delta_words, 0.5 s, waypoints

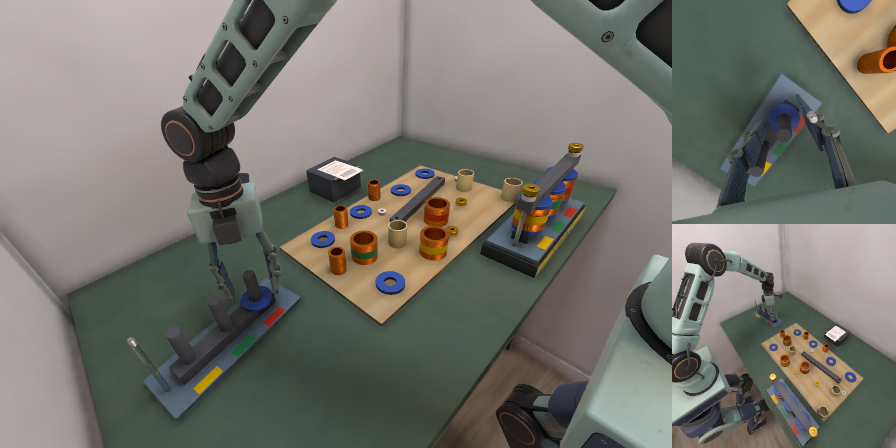R -190 401 409, 0 100 0, 97 0 23, 68. Base. Camera 1276, -5 57 82, 100 9 0

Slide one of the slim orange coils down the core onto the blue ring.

R right 5 up 109 away 8 tipaway 0 B500500500
